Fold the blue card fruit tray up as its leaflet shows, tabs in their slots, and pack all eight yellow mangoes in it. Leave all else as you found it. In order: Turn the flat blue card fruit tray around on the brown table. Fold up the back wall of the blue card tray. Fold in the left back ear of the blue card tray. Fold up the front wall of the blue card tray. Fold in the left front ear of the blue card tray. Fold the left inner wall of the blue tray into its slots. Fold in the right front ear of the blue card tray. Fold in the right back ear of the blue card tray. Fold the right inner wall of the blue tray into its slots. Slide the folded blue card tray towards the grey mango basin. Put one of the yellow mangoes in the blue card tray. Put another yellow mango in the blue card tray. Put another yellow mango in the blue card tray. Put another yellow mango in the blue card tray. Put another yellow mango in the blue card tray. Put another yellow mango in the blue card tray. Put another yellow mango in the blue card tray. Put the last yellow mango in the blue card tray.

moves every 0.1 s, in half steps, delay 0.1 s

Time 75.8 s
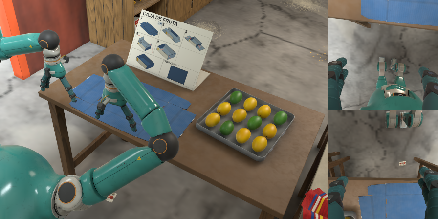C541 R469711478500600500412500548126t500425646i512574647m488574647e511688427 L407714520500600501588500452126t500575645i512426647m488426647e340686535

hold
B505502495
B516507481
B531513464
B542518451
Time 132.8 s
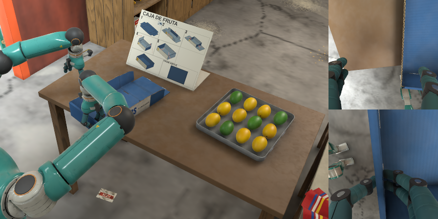C541 R441752514501600501571499570003t500486643i512506644m488506645e476684448 L413725560489598516572518433126t500575646i512426646m488426647e351686528

R498500510497542503500 L421502466498436493500e413484517
R502500518499544504500 L421504466496436492500
R505500526499544504500 L423502467496438492500
R507500533499544504500 L423502467498438495500
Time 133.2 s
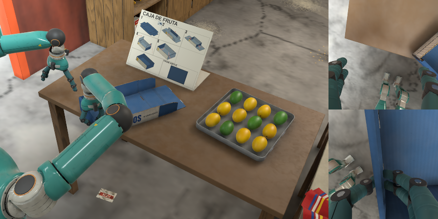C541 R441752516499600499590501544003t500485643i512505644m488506645e474684450 L396726552489599510595513473126t500575646i512426646m488426647e330681531

R510500536499544504500 L421502466498438495500
R511500538499542504500 L421502466498438493500
R513500539500542504500 L423500467498438493500
R511502540500542504500e479506518 L423500467496438492500
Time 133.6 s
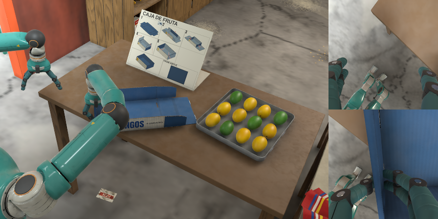C541 R443752524496600499599504512003t500485643i512505644m488506645e470686455 L379726545491600505598507519126t500575646i512426646m488426647e311681531

R513502541500544504500t500525486i500485492m500478487e475506521 L421500466496436492500
R513500541500544504500e475510521 L420500468498438493500
R511500538500544504500i500488493m500476486e475512521 L421500466498438495500
R512502536501544503500i500490494m500475486 L423500467498438495500
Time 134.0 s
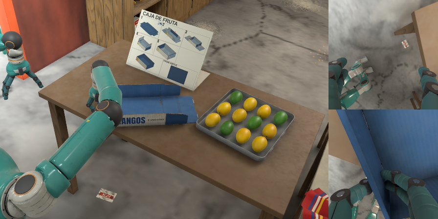C541 R444752533492600501598508481004t500484644i512502643m488508645e465688459 L361726537497600501579502562126t500575646i512426646m488426647e291682525

R515502535501542503500 L438502473500450496500
R513502533501540503500t500528485i500494496 L471500487499474497500
R512502526501532503500 L494500498
R508502512502520501500i500496498m500473486
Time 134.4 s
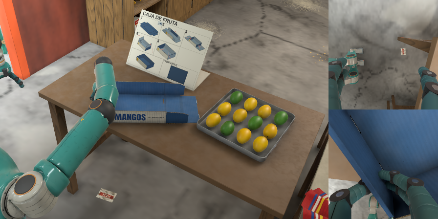C541 R446751541491599504589510455006t500482644i512499641m488511646e458691464 L349727532501600500553500585126t500575646i512426646m488426647e277683518

hold
R507500498t500529484i500497499
hold
hold
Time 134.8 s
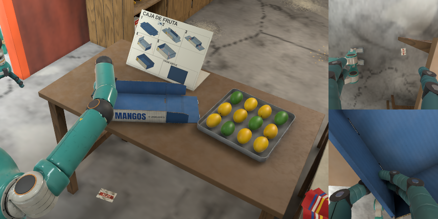C541 R446752543491599506586510450006t500482644i512499642m488511646e457692465 L349727532500600500552500585126t500575646i512426646m488426647e277683518

R505508498t500527486i500499500m500474487
R503512499t500521489i500504502m500478489
R502516501t500517493i500508504m500481492
R502520501t500514494i500510504m500483493
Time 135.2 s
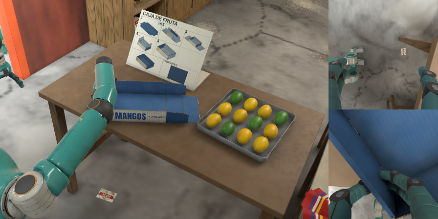C541 R446752543491599506586510450007t500482644i512501643m488512646e457692465 L349727532500600500552500585126t500575646i512426646m488426647e277683518

R502522501t500510496i500499498m500484494
Rt500509497i500497498m500485495
Rt500508497m500486495
R501520503497504501500t500508498i500499500m500487496
